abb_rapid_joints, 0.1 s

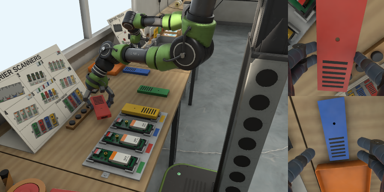R joints 8 8 78 -40 -83 -92, 502 -352 104, 0 0 -100, 3 100 0, 67, tips 0 -43 145, 12 42 147, -12 42 146. L joints -19 0 82 -36 -63 -110, 485 143 73, 0 -2 -100, 78 63 -1, 54, tips 0 35 145, 12 -35 147, -12 -35 146. Torso joints 816. Base. Camera 39 881 623, 27 -81 -52, -95 -32 0
T_ROB_R: MoveAbsJ [8.2,7.6,78.2,-40.0,-82.5,-91.9], vmax, fine, tool0;
T_ROB_R: g_MoveTo 67.5;
T_ROB_R: Set_thumb [0.0,-42.9,145.1];
T_ROB_R: Set_index [11.5,41.7,146.5];
T_ROB_R: Set_middle [-11.5,41.8,146.4];
T_ROB_L: MoveAbsJ [-18.7,-0.5,82.4,-36.4,-63.2,-110.5], vmax, fine, tool0;
T_ROB_L: g_MoveTo 53.5;
T_ROB_L: Set_thumb [0.0,35.3,145.2];
T_ROB_L: Set_index [11.5,-35.4,146.6];
T_ROB_L: Set_middle [-11.5,-35.3,146.5];
Set_torso [816.2];
Set_base [0.0,0.0,0.0];

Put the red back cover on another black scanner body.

T_ROB_R: g_MoveTo 67.8;
T_ROB_R: Set_thumb [0.0,-42.2,145.1];
T_ROB_R: Set_middle [-11.5,41.3,146.5];
T_ROB_L: MoveAbsJ [-18.5,3.2,78.5,-39.7,-79.0,-89.1], vmax, fine, tool0;
T_ROB_L: g_MoveTo 38.9;
T_ROB_L: Set_thumb [0.0,26.5,144.1];
T_ROB_L: Set_index [11.5,-27.7,145.6];
T_ROB_L: Set_middle [-11.5,-27.6,145.4];
Set_base [-0.1,0.0,0.0];
